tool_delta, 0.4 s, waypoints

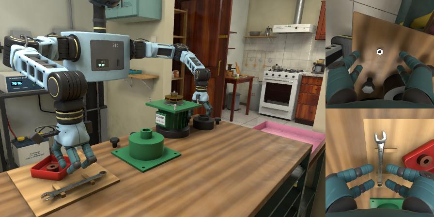R -217 310 527, 0 100 0, -72 0 69, 21, tips 19 -19 109, 19 19 109, -19 18 109, -19 -18 109. L 210 349 1205, 0 100 0, 86 0 -51, 84, tips 18 50 131, 19 -50 132, -19 -50 131, -19 50 131. Base. Camera 1253, 1 25 97, 100 -3 0

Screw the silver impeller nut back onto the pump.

R500499540500500500499t500500500i500500500m500500499r500500500 L500500500500500500465t500478482i500520483m500521482r500478482 B500500500
